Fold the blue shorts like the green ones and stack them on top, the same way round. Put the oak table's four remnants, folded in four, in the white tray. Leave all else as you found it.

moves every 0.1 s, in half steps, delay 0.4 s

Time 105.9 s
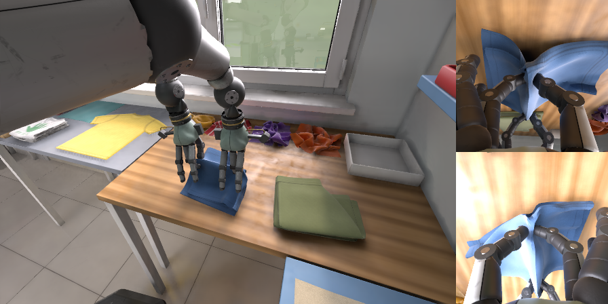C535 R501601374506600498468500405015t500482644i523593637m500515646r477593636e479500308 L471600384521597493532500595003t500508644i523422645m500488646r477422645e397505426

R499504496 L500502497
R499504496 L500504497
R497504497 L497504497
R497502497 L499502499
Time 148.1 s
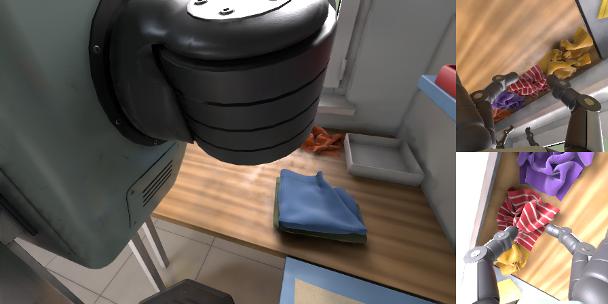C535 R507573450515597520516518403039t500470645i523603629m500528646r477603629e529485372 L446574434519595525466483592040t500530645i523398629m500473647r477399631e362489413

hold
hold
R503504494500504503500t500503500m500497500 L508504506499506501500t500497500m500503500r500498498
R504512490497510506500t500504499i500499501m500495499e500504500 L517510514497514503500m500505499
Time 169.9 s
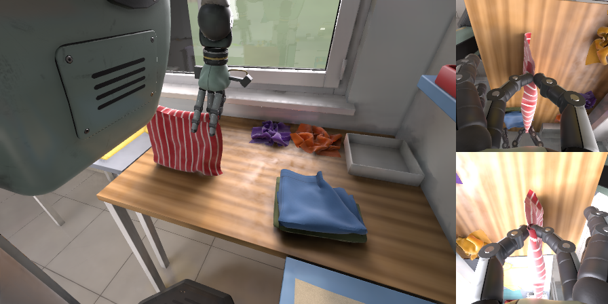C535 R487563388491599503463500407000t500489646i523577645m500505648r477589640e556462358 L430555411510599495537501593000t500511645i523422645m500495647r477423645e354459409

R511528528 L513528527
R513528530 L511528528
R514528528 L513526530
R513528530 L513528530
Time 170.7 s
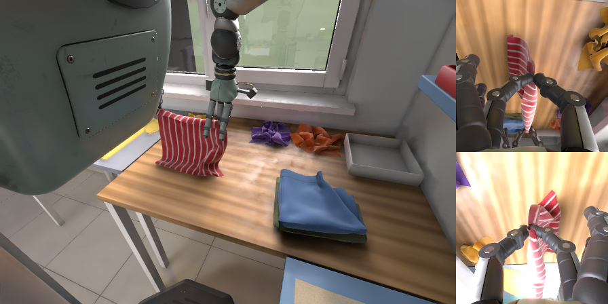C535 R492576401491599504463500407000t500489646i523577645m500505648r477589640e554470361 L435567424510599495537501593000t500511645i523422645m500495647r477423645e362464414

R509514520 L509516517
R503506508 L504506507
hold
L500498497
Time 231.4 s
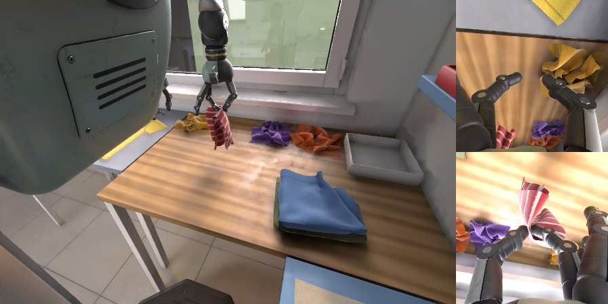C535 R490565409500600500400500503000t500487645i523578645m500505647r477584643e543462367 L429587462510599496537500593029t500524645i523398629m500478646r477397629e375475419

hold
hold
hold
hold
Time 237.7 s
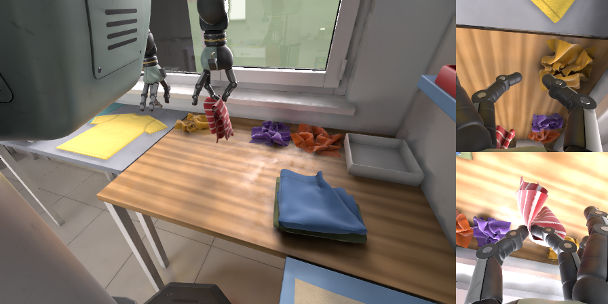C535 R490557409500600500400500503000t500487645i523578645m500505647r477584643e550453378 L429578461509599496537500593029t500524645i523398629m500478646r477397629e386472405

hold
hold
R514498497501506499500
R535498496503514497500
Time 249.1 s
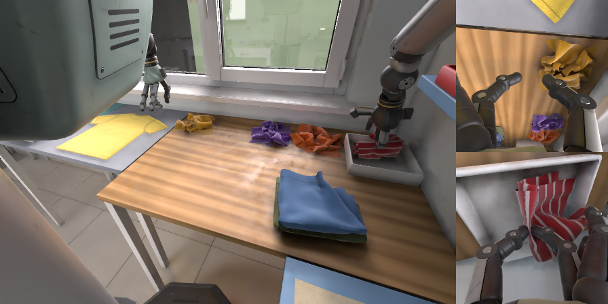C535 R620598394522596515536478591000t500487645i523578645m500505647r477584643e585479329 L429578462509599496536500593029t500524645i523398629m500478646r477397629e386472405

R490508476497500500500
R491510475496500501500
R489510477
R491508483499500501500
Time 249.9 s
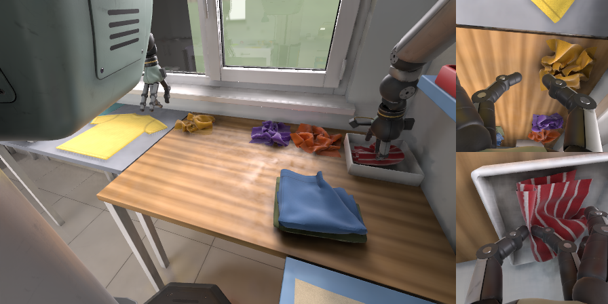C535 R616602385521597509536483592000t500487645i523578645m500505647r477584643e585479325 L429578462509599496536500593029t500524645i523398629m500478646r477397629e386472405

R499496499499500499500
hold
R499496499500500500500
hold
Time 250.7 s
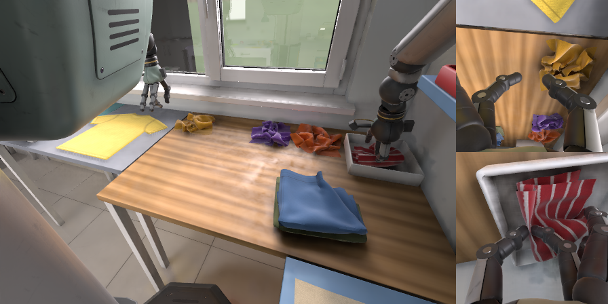C535 R616603384521597509536484592000t500487645i523578645m500505647r477584643e585480325 L429578462509599496537500593029t500524645i523398629m500478646r477397629e386472405

R500516506494500503500
R501518507494500503500
R501516504494500503500
R501512504496500501500
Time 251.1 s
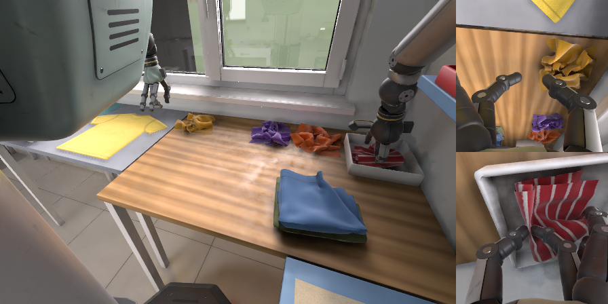C535 R616604384520598508536485592000t500487645i523578645m500505647r477584643e585480326 L429578462509599496536500593029t500524645i523398629m500478646r477397629e386472405

R500508503496500501500
hold
hold
hold
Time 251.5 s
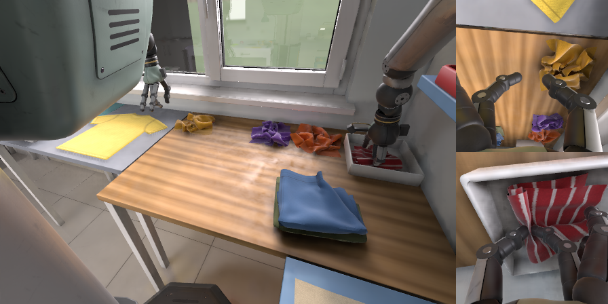C535 R617609386518598504536490593000t500487645i523578645m500505647r477584643e583483333 L429578462509599496537500593029t500524645i523398629m500478646r477397629e386472405

R499498499
hold
hold
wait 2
Rr500505497
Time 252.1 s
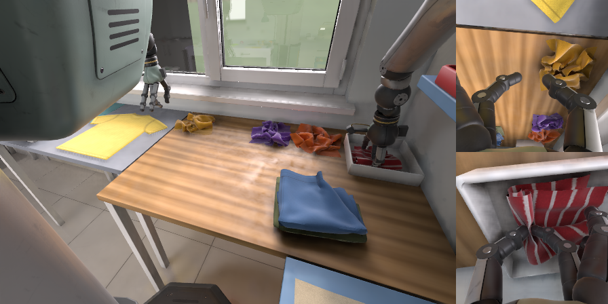C535 R617610386517598502536492593000t500487645i523578645m500505647r477584643e582484336 L429578462510599496536500593029t500524645i523398629m500478646r477397629e386472405

R499496499t500524486i500505498m500465474
Rt500510495i500514492m500486491r500509494
R500496500t500497500i500518489m500507499r500513490
R499496501t500495500m500512500r500510492
Rt500493501i500513490m500513500
R499496501t500495501m500509501r500505496
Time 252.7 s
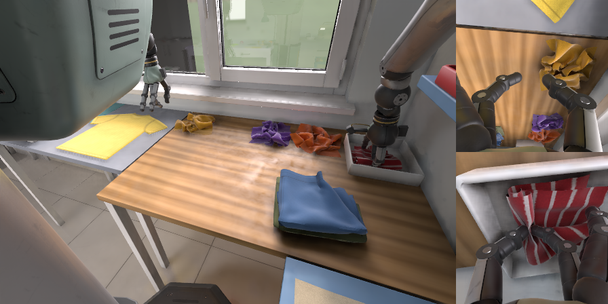C535 R617610386517598502536492593000t500487645i523583643m500505647r477589640e582484336 L429578462509599496537500593029t500524645i523398629m500478646r477397629e386472405

Rt500498500i500506495m500503500
Rr500505496
Rm500499500
Rt500501500r500505495
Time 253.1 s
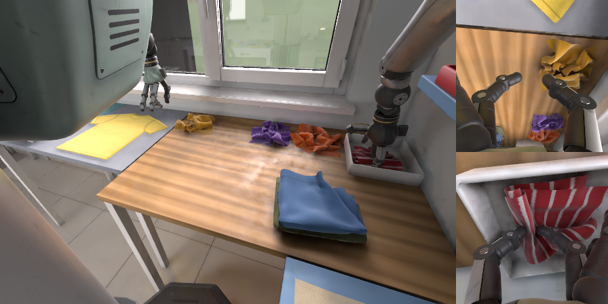C535 R617610387517598502537492593016t500483645i523599633m500516646r477594636e582484336 L429578462509599496537500593029t500524645i523398629m500478646r477397629e386472405

Rt500504499i500498502m500495498r500503497
Rt500505498i500496503m500493497r500501499
R499492499t500501499i500497502m500497499
R497486500t500494500i500500499m500506501r500503498
R497476500t500489501i500503497m500512502r500504496
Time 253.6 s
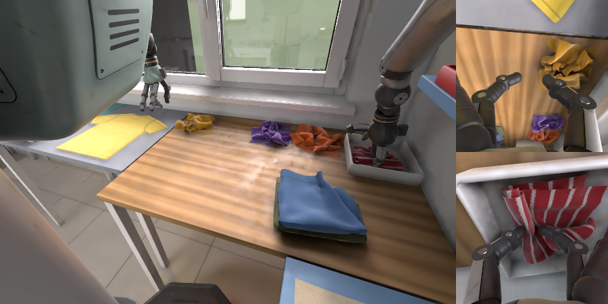C535 R618609387517598502537492593017t500482645i523603629m500517646r477599632e582484337 L429578462509599496537500593029t500524645i523398629m500478646r477397629e386472405

R497468500m500511502
R499462501i500501499
R497460506i500501500
R499456507501500499500
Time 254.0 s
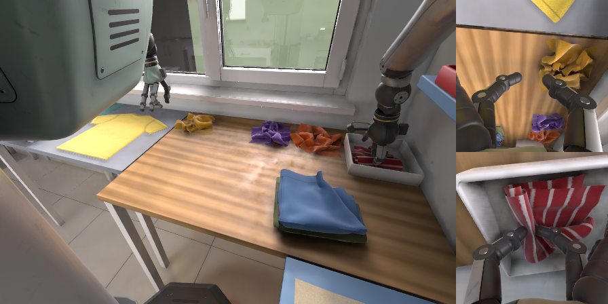C535 R617608387517598502536492593012t500484644i523599631m500514645r477599633e582484336 L429578462509599496536500593029t500524645i523398629m500478646r477397629e386472405

R499454510500500497500
R501450516500500497500
R503446520500500497500
R501454518500502497500
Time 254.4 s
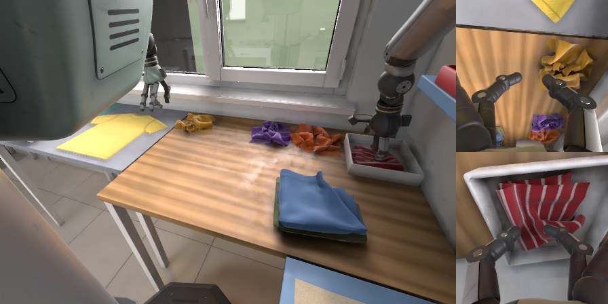C535 R617601388517598502536491593032t500475644i523602629m500524647r477602629e583481333 L429578462509599496536500593029t500524645i523398629m500478646r477397629e386472405

R499464516500502497500
R499480507
hold
hold
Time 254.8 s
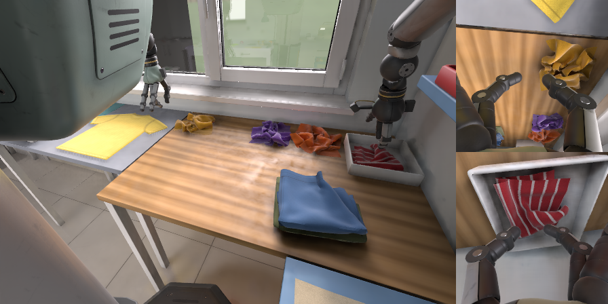C535 R618591392519598503536490593032t500474645i523603629m500524647r477602629e584477331 L429578462509599496536500593029t500524645i523398629m500478646r477397629e386472405

hold
R493508507501500493500
R487518518501502487500
R482528530500502480500e483510551
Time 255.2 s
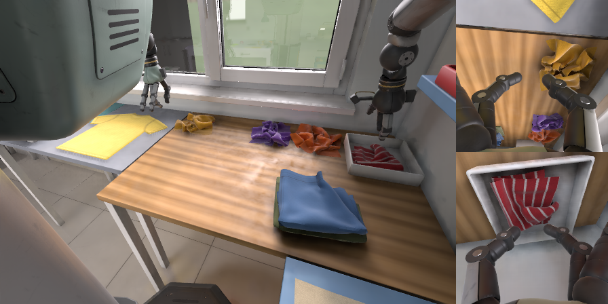C535 R618586394520598503537490592032t500474645i523602629m500524647r477602629e584476332 L429578462509599496537500593029t500524645i523398629m500478646r477397629e386472405

R479534535500504475500
R482534533501504473500
R487536521503504475500
R493534510503502483500
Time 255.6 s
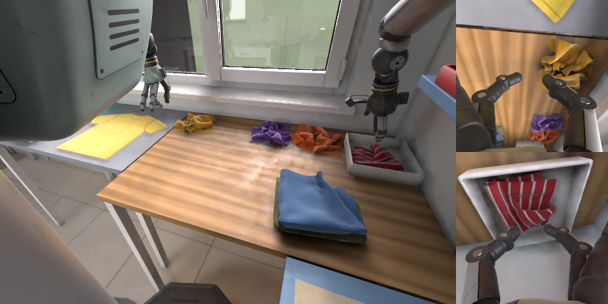C535 R617590397526596503537487592032t500474645i523602629m500524647r477602629e584477334 L429578461509599496536500593029t500524645i523398629m500478646r477397629e386472405

R499534501500500492500
R501532499
R501530499
R501522499
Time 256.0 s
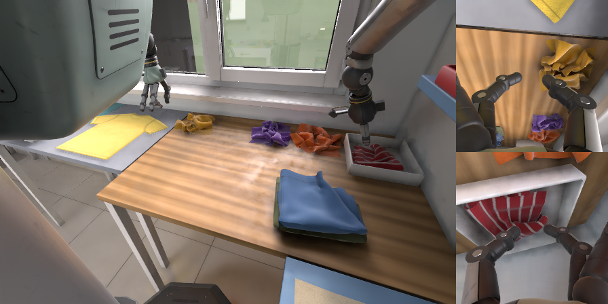C535 R614598404544590502536480591032t500474645i523602629m500524647r477602629e579481345 L429578462510599496537500593029t500524645i523398629m500478646r477397629e386472405

R503512497
R508502494
R516500490
R524498487
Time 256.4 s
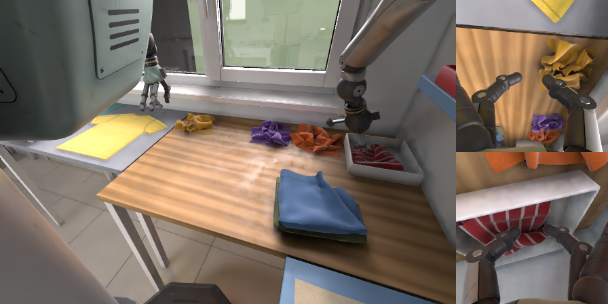C535 R615606404545589502536479591032t500474645i523602629m500524647r477602629e576486349 L429578462509599496536500593029t500524645i523398629m500478646r477397629e386472405

R527498487
R528498486e499500501
R528498486
R527496487
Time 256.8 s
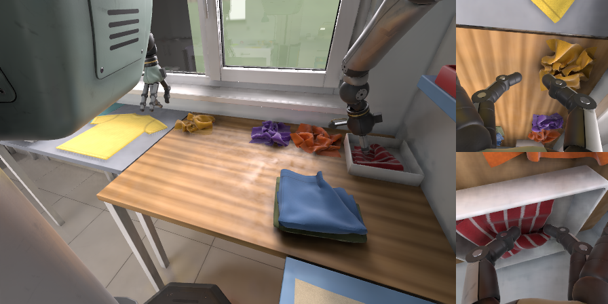C535 R618607403545589502536479591032t500474645i523602629m500524647r477602629e576488349 L429578462510599496537500593029t500524645i523398629m500478646r477397629e386472405

R525498486
R527500487e499518493
R528500486e497514497
R527500484e496512501
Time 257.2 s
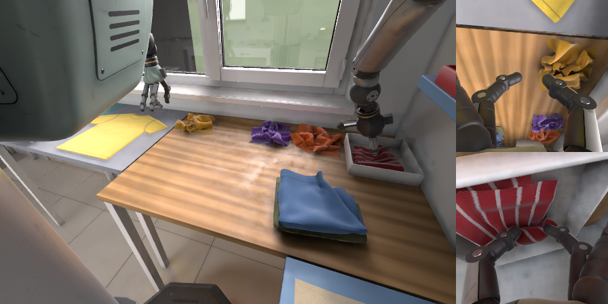C535 R625607400545589502536479591032t500474645i523602629m500524647r477602629e576487348 L429578462509599496537500593029t500524645i523398629m500478646r477397629e386472405

R525500489e494510506
R520500489e496514504
R513496493e496508504
R504492493
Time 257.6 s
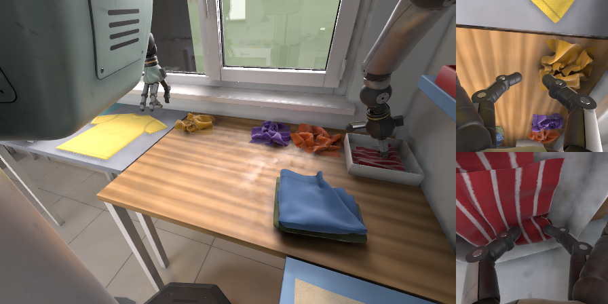C535 R631608397545589502536479591032t500474645i523602629m500524647r477602629e577489346 L429578462509599496536500593029t500524645i523398629m500478646r477397629e386472405

R499482496
R493470499
R490460499501500501500
R487456499501500504500
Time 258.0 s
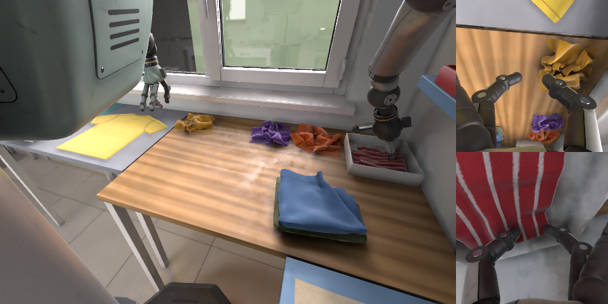C535 R635608396545589502536480591032t500474645i523602629m500524647r477602629e577491346 L429578462510599496536500593029t500524645i523398629m500478646r477397629e386472405

R483456497500498508500
R473456499499498513500
R465458499499498518500
R455458500499496521500
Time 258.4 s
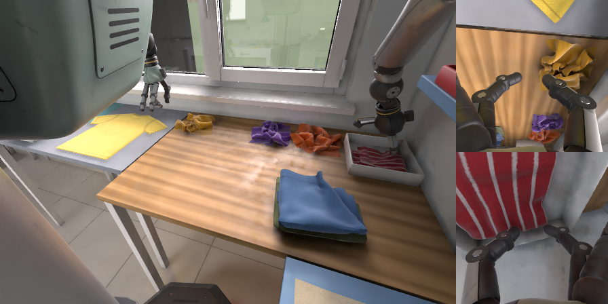C535 R634601396544590503536479591032t500474645i523602629m500524647r477602629e580485341 L429578462510599496537500593029t500524645i523398629m500478646r477397629e386472405

R450458499500498520500
R456464499499498516500
R465472499499498513500
R477484500
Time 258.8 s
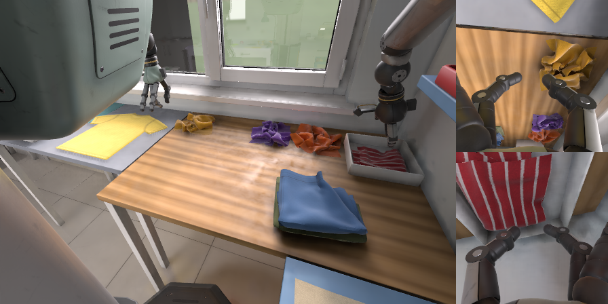C535 R628593396535594503536483592032t500474645i523602629m500524647r477602629e582481337 L429578462509599496536500593029t500524645i523398629m500478646r477397629e386472405

hold
hold
hold
R497510508499500501500t500501500m500498500
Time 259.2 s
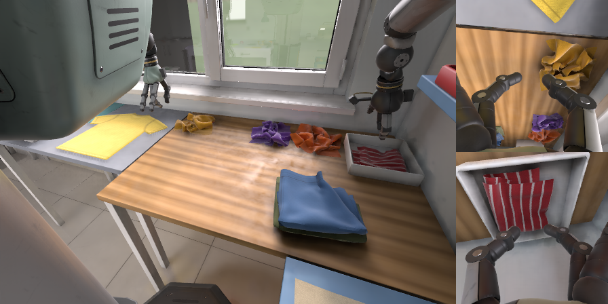C535 R619587396524597503536488592032t500474645i523602629m500524647r477602629e584477333 L429578462510599496536500593029t500524645i523398629m500478646r477397629e386472405

R496522518496500504500t500504500m500495500
R494536531492500506500
R493546538490500507500t500501500m500499500
R493544535490500507500t500506499i500499501m500490497r500498502
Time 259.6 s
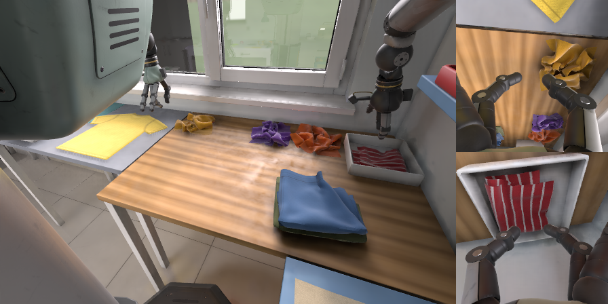C535 R619587397524597503537488592032t500474645i523602629m500524647r477602629e584477333 L429578462509599496537500593029t500524645i523398629m500478646r477397629e386472405

R496538524490500507500t500500501i500500499m500499500r500501500
R497532511t500502500m500496499
R497528503m500503501e465534535
R500526500i500502498e470530527
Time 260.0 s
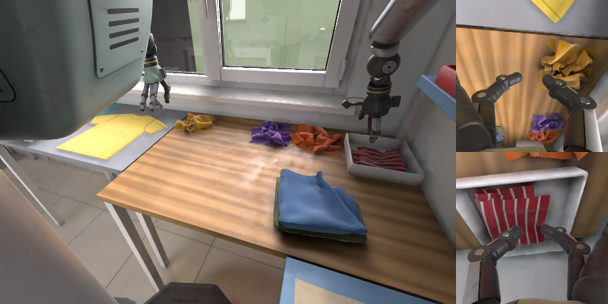C535 R618596404519598497537496593025t500477644i523602629m500520647r477602629e578483347 L429578462509599496536500593029t500524645i523398629m500478646r477397629e386472405

R500524503i500502498m500503501e466536528
R499524501e463542526
R497522500
R496518499i500502498
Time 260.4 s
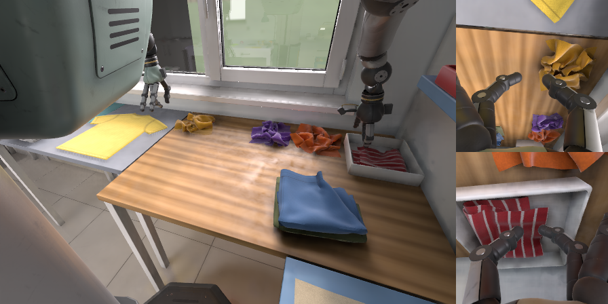C535 R618604406516598493537501593020t500479645i523599633m500517646r477603629e568492360 L429578462510599496537500593029t500524645i523398629m500478646r477397629e386472405

R496512499
R496506499
hold
hold
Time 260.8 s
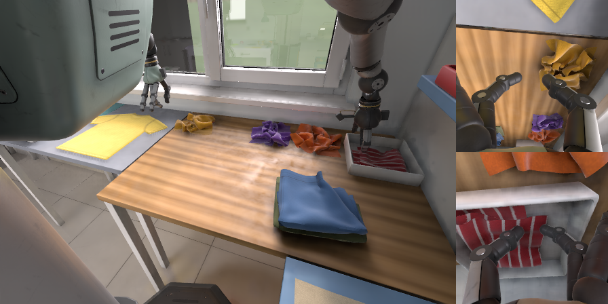C535 R619610408516598493537501593022t500479645i523597634m500519647r477603629e562499364 L429578462510599496536500593029t500524645i523398629m500478646r477397629e386472405

R496496493
hold
hold
hold
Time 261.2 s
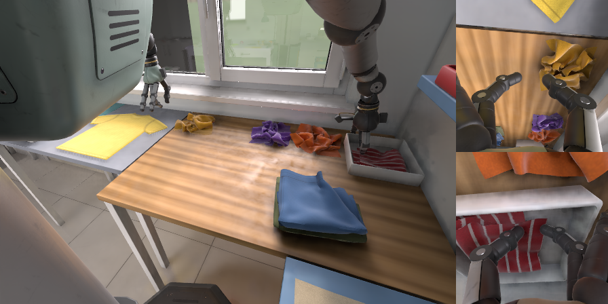C535 R619612408516598493537501593022t500479645i523596635m500519647r477603629e558504366 L429578462510599496536500593029t500524645i523398629m500478646r477397629e386472405

hold
R494496494t500503500i500507494m500497500
R496498493t500504500m500495500
R494500492
R493500493t500504500i500503497m500495500
Rt500504500m500495500
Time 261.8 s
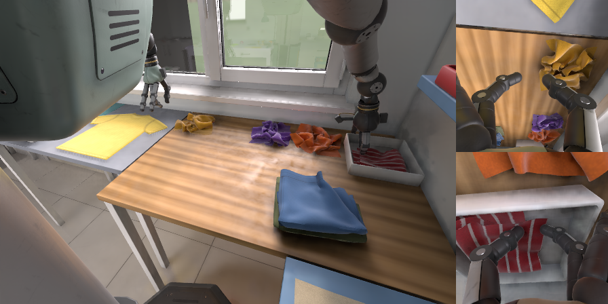C535 R619612408516598493537500593022t500479644i523596635m500519647r477603629e558504366 L429578462510599496536500593029t500524645i523398629m500478646r477397629e386472405

Rm500495500
Rt500504501m500495500
Rt500504501m500495500
Rt500504500m500495500
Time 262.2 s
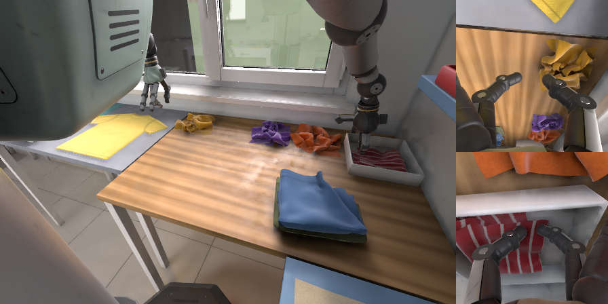C535 R619613407516598493537500593013t500483644i523601631m500514647r477603629e558504366 L429578462510599496537500593029t500524645i523398629m500478646r477397629e386472405

Rt500505500m500495500
Rt500505500m500494500
Rt500505500m500494500
R496492493t500505500
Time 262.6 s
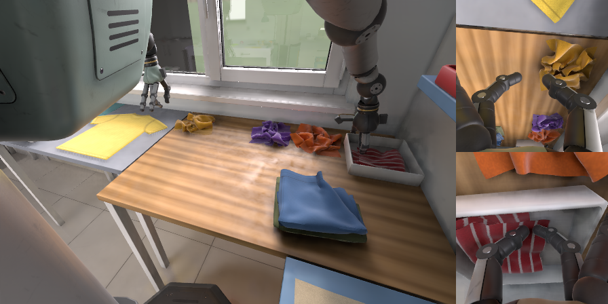C535 R619613407516598493537500593003t500487645i523599632m500508647r477603629e558504366 L429578462510599496537500593029t500524645i523398629m500478646r477397629e386472405

R496486493t500506500
R496478490t500507499
R493470490t500508496m500486493r500499501
R491464489t500519489i500500499m500469481r500496504
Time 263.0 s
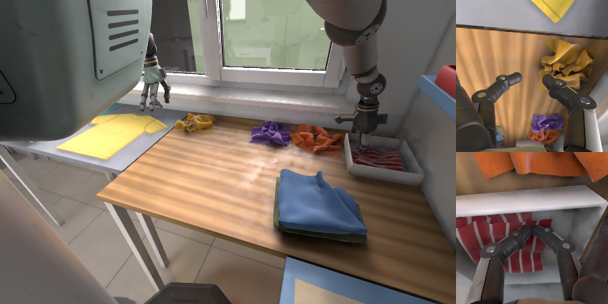C535 R619613407516598493537501593000t500491646i523599632m500504648r477603629e558504366 L429578462510599496537500593029t500524645i523398629m500478646r477397629e386472405

R491464489t500528481i500497502m500457466r500494505
R493468490t500531479i500495504m500454461r500493506
R494474492t500501500i500501499m500499498r500497502
R496484493t500499500i500506495r500503497
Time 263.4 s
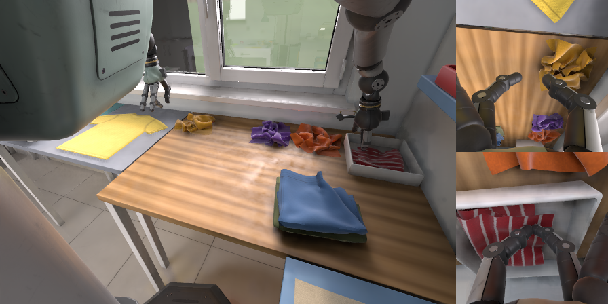C535 R618608407516598493537500593000t500493646i523599632m500505649r477603629e564497362 L429578462509599496537500593029t500524645i523398629m500478646r477397629e386472405

Ri500508493r500506495
Rt500508496i500505496m500485492r500504496
Rt500514493i500496503m500477487r500496503
Rt500512494i500491506m500480489r500490507
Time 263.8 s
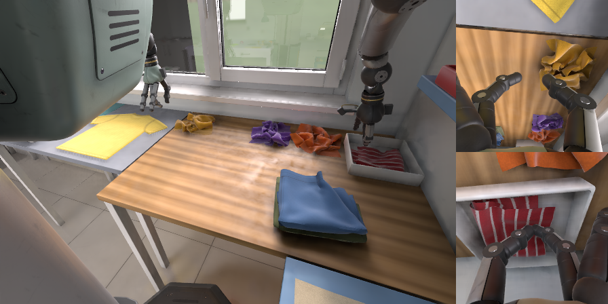C535 R618603405516598493537500593000t500494645i523593637m500507649r477594636e570491357 L429578462510599496536500593029t500524645i523398629m500478646r477397629e386472405

Rt500506497i500490506m500489494r500490507
Rt500502499i500497502m500494497r500497502
R497496494i500506496m500494497r500505497
Rt500502499i500510493r500508495
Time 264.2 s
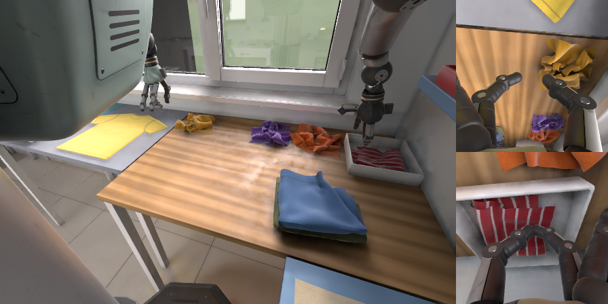C535 R618603405516598493537500593000t500494644i523593637m500506647r477593638e571490357 L429578462509599496537500593029t500524645i523398629m500478646r477397629e386472405

Ri500510493m500494497r500508495
Rt500502498r500505496
Ri500507495r500504497
R497498497t500500499i500506495m500497498
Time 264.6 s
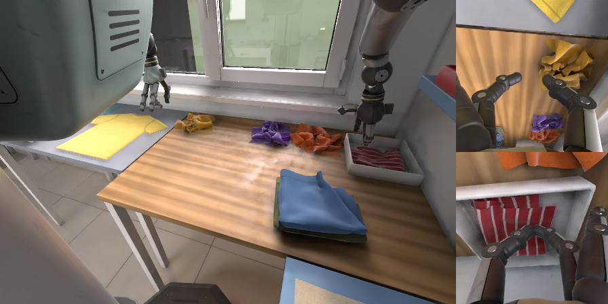C535 R618602405516598493537500593000t500494645i523586642m500507647r477588641e571490357 L429578462509599496537500593029t500524645i523398629m500478646r477397629e386472405

R497500500t500493500i500508494m500505499r500505496
R497502500t500486500m500513500r500506495
R499504499t500484501m500515501
R499506499t500488501i500504496m500511501r500504496
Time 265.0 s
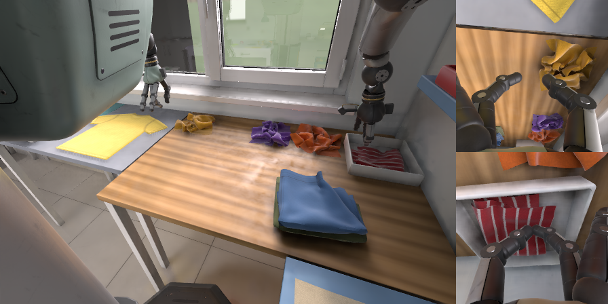C535 R618602405516598493537500593000t500493644i523591638m500507647r477595636e571490356 L429578462509599496536500593029t500524645i523398629m500478646r477397629e386472405

R497506500t500494500i500504496m500505500
R496508499t500498500r500502498
R497510497i500505495r500502498
R499510499t500501500m500499500
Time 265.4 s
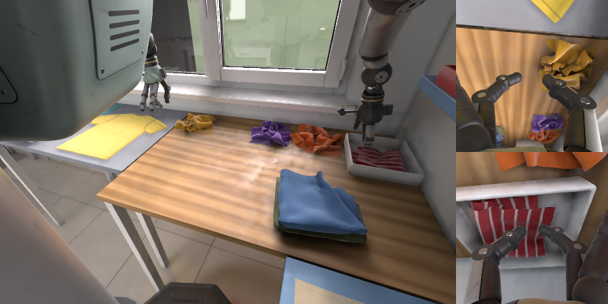C535 R618604405516598493537500593021t500480645i523598633m500519647r477601631e570491358 L429578462509599496536500593029t500524645i523398629m500478646r477397629e386472405

R497510500
R497512500
R497512500t500501500m500499500r500503498
R497514497
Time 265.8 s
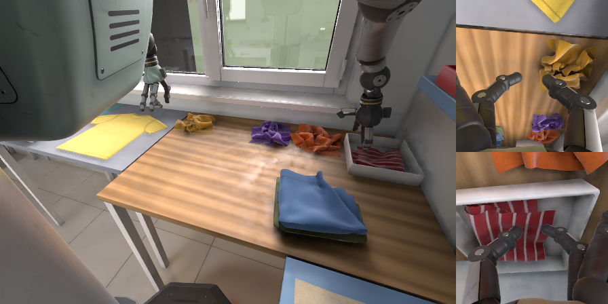C535 R618607406516598493537500593027t500477645i523597634m500521647r477599632e568494360 L429578462509599496537500593029t500524645i523398629m500478646r477397629e386472405

R497514497r500504496
R496512499
R494508497r500502498
R496504496i500505495
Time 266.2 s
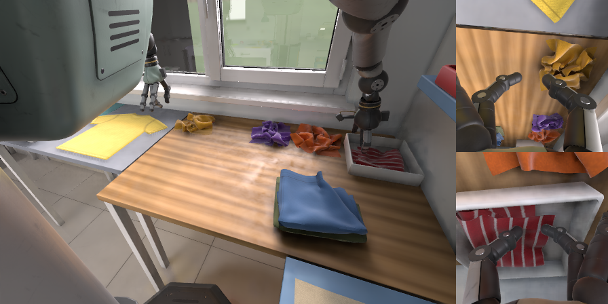C535 R618610407516598493537500593025t500478645i523598633m500520647r477599632e563499363 L429578462509599496536500593029t500524645i523398629m500478646r477397629e386472405

R494502494
Ri500505495
Ri500505495
Rt500500501i500505494
